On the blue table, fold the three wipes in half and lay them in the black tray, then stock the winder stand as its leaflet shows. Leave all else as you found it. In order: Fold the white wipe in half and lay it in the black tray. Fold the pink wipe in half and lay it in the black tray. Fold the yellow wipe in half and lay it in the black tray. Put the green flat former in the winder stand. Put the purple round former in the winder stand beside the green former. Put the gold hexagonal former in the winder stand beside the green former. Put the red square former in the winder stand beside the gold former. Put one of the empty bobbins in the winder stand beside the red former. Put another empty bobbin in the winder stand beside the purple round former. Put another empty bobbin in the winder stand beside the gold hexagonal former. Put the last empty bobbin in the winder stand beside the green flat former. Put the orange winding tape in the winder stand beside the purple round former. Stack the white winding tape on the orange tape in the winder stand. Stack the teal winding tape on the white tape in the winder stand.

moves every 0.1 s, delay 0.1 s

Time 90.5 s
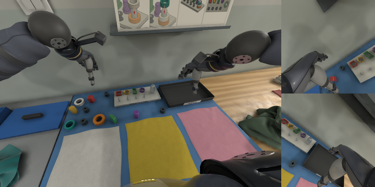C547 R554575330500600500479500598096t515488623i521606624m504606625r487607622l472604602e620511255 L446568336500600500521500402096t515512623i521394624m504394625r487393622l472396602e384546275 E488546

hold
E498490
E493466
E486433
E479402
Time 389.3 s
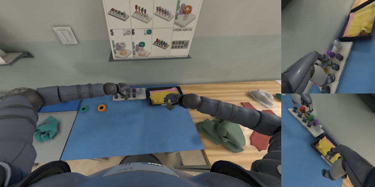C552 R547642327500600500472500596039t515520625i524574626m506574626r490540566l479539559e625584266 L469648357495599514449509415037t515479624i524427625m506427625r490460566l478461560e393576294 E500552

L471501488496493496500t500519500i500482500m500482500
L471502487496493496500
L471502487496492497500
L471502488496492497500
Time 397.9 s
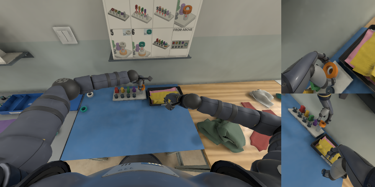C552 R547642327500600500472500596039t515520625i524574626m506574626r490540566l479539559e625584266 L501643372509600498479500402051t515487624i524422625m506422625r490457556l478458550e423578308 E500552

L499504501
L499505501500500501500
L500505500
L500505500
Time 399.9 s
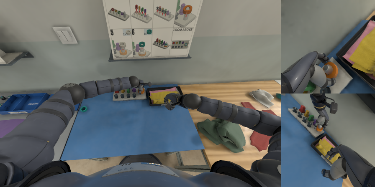C552 R547642327500600500472500596039t515520625i524574626m506574626r490540566l479539559e625584266 L501655372507600498479500402051t515487625i524422625m506422625r490457556l478458550e426584307 E500552

L500505500
L500505500
L500505500
L500505500
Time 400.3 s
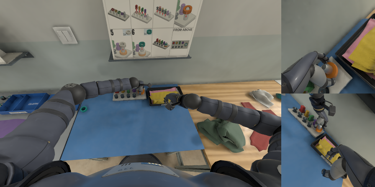C552 R547642327500600500472500596039t515520625i524574626m506574626r490540566l479539559e625584266 L501658372507600498479500402051t515487625i524422625m506422625r490457556l478458550e427585307 E500552

L500505500
L500505500
L500505499
L500504500
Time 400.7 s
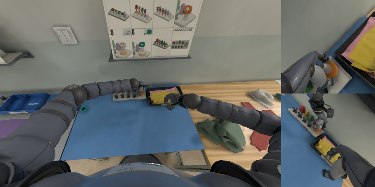C552 R547642327500600500472500596039t515520625i524574626m506574626r490540566l479539559e625584266 L501660372507600498479500402051t515487625i524422625m506422625r490457556l478458550e428586307 E500552

L500502500
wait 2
L500501500t501488499i499506500m500506499
Lt500496500i500502500m500502500
Lt500501500i500499500m500499500
Lt500502500i500498500m500498500
Lt500503500i500497500m500496500
Lt500504500i500496500m500495500
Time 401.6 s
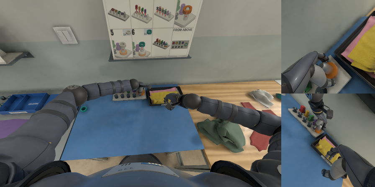C552 R547642327500600500472500596039t515520625i524574626m506574626r490540566l479539559e625584266 L501661372507600498479500402055t515490625i524420626m506421625r490457556l478458550e428587306 E500552

Lt500507500i500491500m500489500r500502504l500502504
Lt500505500m500488500r500501504l500501503
Lt500502500m500489500r500502507l501502506
Lm500492501l501501503
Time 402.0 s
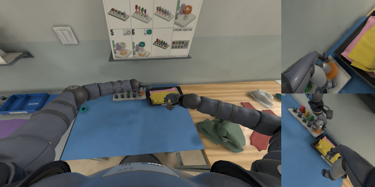C552 R547642327500600500472500596039t515520625i524574626m506574626r490540566l479539559e625584266 L501661372507600499479500402069t515496625i524412626m506412625r490459559l478460553e428587306 E500552

L499499500r500500504
L499490500r500500502l500500502
L500480500i499500500m500499500r500500502
L498470500m500504500
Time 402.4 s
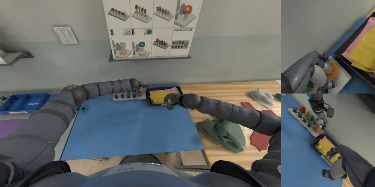C552 R547642327500600500472500596039t515520625i524574626m506574626r490540566l479539559e625584266 L501658372507600498479500402072t515495625i524411626m506406626r490459564l478461557e427586306 E500552

L493465498m500505500r500500502l501500502e486480504
L482468496e476480500
L470477495500499501500m500502500e470485495
L462489496500498501500e468491491
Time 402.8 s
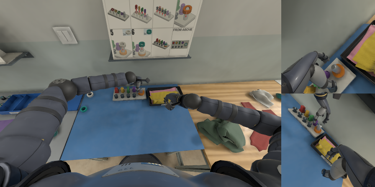C552 R547642327500600500472500596039t515520625i524574626m506574626r490540566l479539559e625584266 L495644371507600499480500402070t515495625i523411626m506410626r490459566l479461559e420578307 E500552

L459497497500498500500e468495488
L459500497499498500500e470496487
L459500498500498501500e471495486
L458500498500498501500e472495485
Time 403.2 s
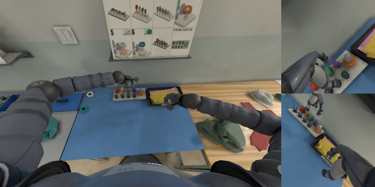C552 R547642327500600500472500596039t515520625i524574626m506574626r490540566l479539559e625584266 L477642369506600499483500401070t515495625i523411626m506411626r490459566l479461559e406575302 E500552

L458500497500497501500e474496484
L458500497500497501500e475495483
L458501497500498501500e476494483
L458501497500498501500
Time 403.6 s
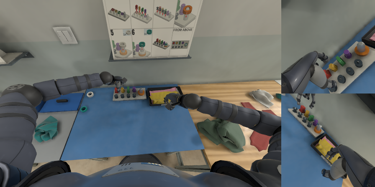C552 R547642327500600500472500596039t515520625i524574626m506574626r490540566l479539559e625584266 L458643368505600500487501401070t515495625i523411626m506411626r490459566l479461559e394573295 E500552

L459500497500498501500
L459500498500497500500
L458500498500497500500
L458501498500498501500e483492482
